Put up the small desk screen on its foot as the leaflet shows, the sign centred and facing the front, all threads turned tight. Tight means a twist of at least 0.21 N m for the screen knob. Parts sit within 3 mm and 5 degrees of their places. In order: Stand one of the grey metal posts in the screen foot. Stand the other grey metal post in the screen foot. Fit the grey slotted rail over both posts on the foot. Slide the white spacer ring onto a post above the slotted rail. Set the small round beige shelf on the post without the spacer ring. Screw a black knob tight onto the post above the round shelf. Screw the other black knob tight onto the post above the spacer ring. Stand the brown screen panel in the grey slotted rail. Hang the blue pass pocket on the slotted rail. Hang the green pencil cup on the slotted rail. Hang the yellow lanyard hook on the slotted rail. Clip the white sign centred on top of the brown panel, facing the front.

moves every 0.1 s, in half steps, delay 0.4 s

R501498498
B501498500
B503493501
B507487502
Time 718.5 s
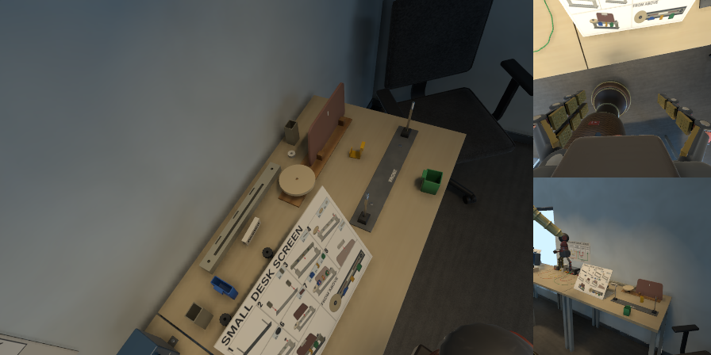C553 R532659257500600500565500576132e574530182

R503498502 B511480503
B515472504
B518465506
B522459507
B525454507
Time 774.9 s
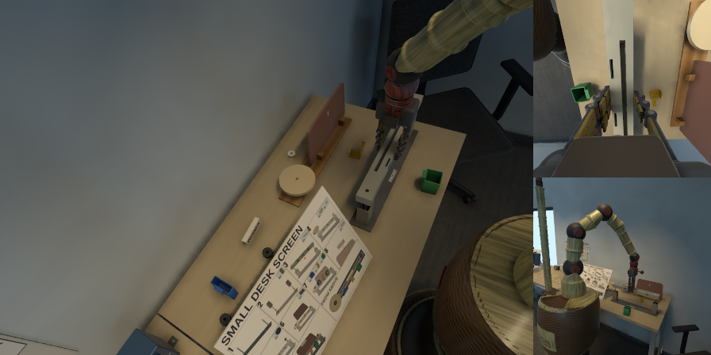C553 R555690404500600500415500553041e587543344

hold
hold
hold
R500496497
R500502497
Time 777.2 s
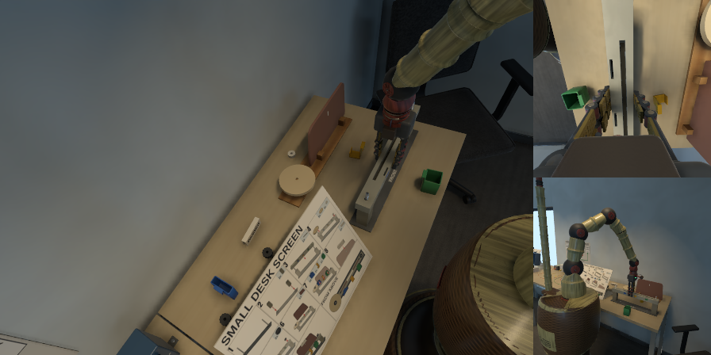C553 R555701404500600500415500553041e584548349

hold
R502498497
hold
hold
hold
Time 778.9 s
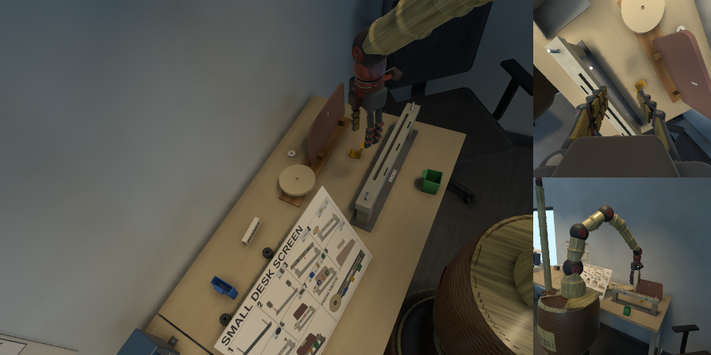C553 R538680413500600500456500590061e579544347

R379476559503612502500
R384498559503608502500
R403546548502592501500
R426590535502570501500
R459626519500542503500
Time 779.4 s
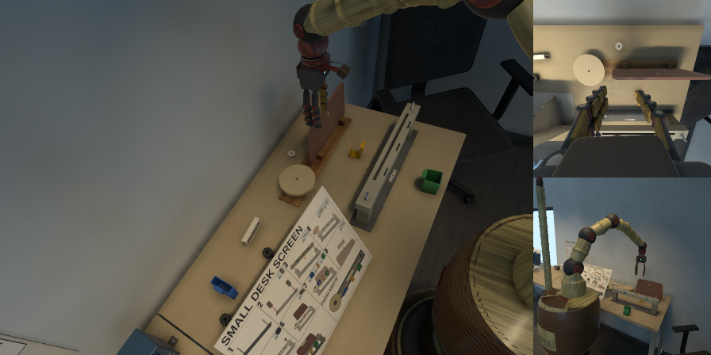C553 R507670428501600499549500587061e564555357

R482636506502518504500
R501632498
R504622495
R502602497
R502582497
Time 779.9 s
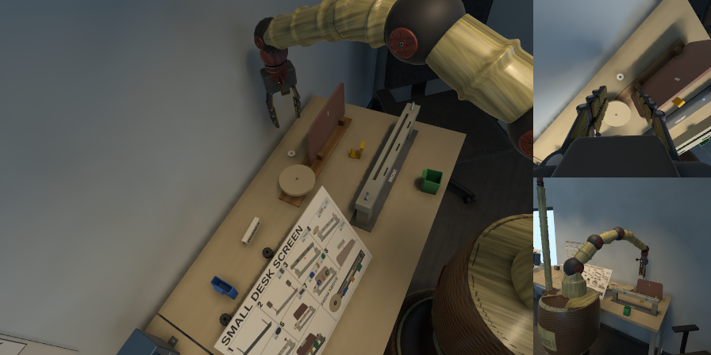C553 R482684441501600499597499524061e548577368

R502554497
R502530497
R501510498
hold
hold
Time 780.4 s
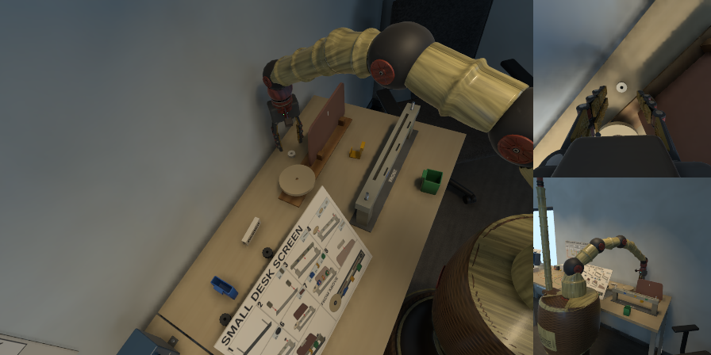C553 R481711441500600499597500522061e544592373

hold
hold
R500518497501500498483
R500538497
R499548494
R498534499502500501500
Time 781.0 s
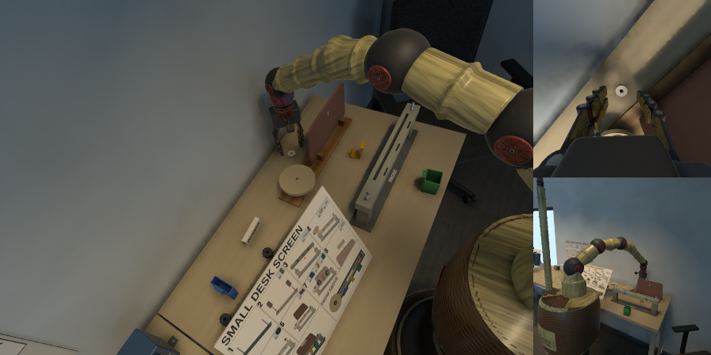C553 R481717441500600500597500523061e543595374

R501516498
hold
hold
hold
hold
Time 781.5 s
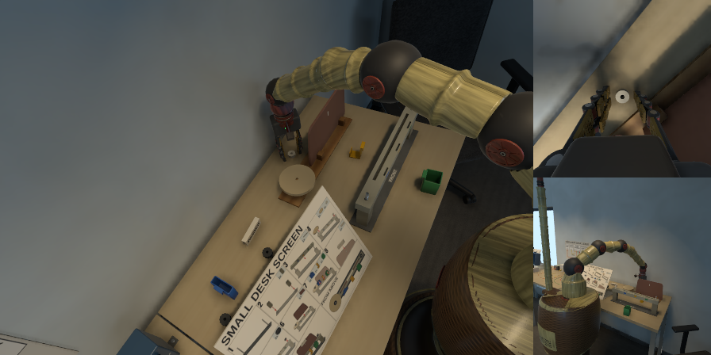C553 R481726441500600500597500523044e542600375

hold
hold
R500496497500500500473
hold
hold
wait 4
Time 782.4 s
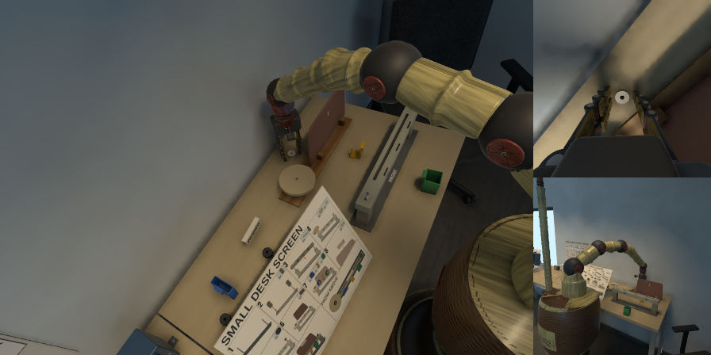C553 R481726441500600500597500523044e542601375

R502496497
hold
hold
hold
hold
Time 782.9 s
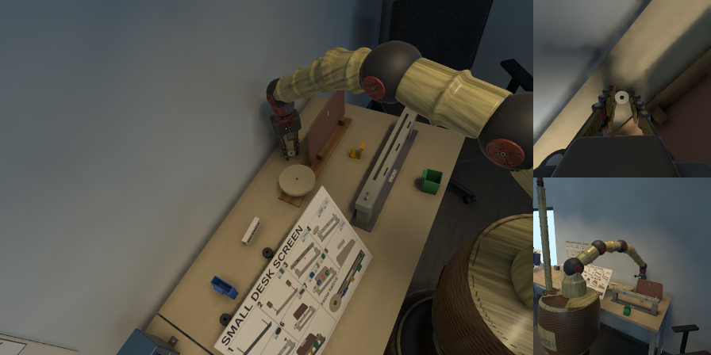C553 R481726441500600500597500523026e542601375

R501472498
R501444498
R501406498
R504386495
R500364497
R501358498
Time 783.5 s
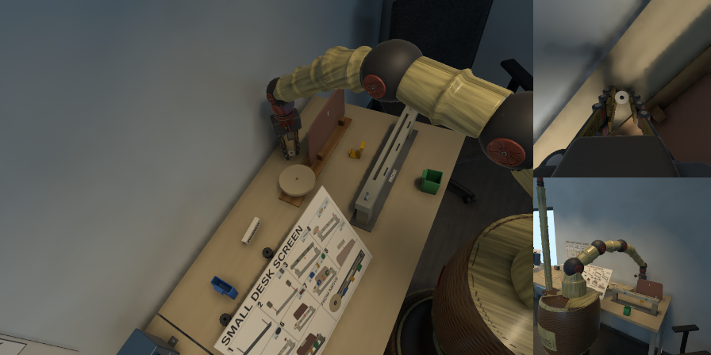C553 R481724441500600500597500523025e542600375

R506356499
R520360501
R550374502
R582392504
R614430504
